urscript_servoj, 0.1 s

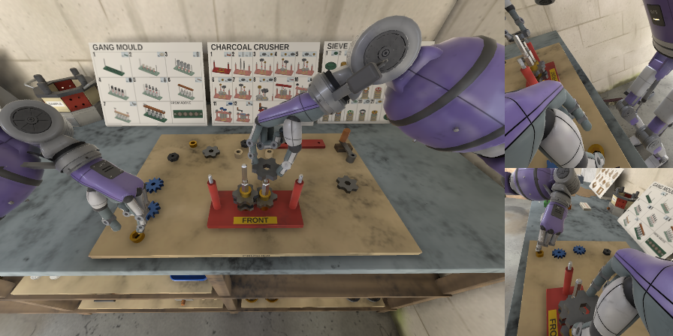R joints 106 44 -60 113 100 -73 15, 433 -29 170, -31 17 -94, 52 86 -1, 24, tips 16 20 124, 15 73 125, 7 45 62, -10 43 56. L joints 65 61 -26 107 113 -102 -47, 360 252 66, -34 2 -94, 6 100 0, 20, tips 15 -22 124, 15 -72 125, 6 -43 74, -10 -40 66. Torso joints 365. Base. Head 0 45. Camera 187 0 407, 71 0 -71, 0 -100 0
servoj([1.8568, 0.7681, -1.0433, 1.9741, 1.7502, -1.2780, 0.2556]) # right
rq_move(190) # right
set_thumb([0.016, 0.020, 0.124]) # right
set_index([0.015, 0.073, 0.125]) # right
set_middle([0.007, 0.045, 0.062]) # right
set_ring([-0.010, 0.043, 0.056]) # right
servoj([1.1397, 1.0704, -0.4561, 1.8665, 1.9654, -1.7880, -0.8141]) # left
rq_move(202) # left
set_thumb([0.015, -0.022, 0.124]) # left
set_index([0.015, -0.072, 0.125]) # left
set_middle([0.006, -0.043, 0.074]) # left
set_ring([-0.010, -0.040, 0.066]) # left
set_torso([0.365])
set_base([0.000, 0.000, 0.0000])
set_head([-0.0009, 0.7864])

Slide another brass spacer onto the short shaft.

servoj([1.8320, 0.7754, -1.0423, 1.9775, 1.7459, -1.2626, 0.2206]) # right
rq_move(230) # right
set_thumb([0.017, 0.032, 0.122]) # right
set_index([0.017, 0.062, 0.123]) # right
servoj([1.0993, 1.0612, -0.4669, 1.8504, 1.9270, -1.7616, -0.8561]) # left
rq_move(206) # left
set_thumb([0.015, -0.024, 0.124]) # left
set_index([0.015, -0.071, 0.125]) # left
set_middle([0.006, -0.044, 0.074]) # left
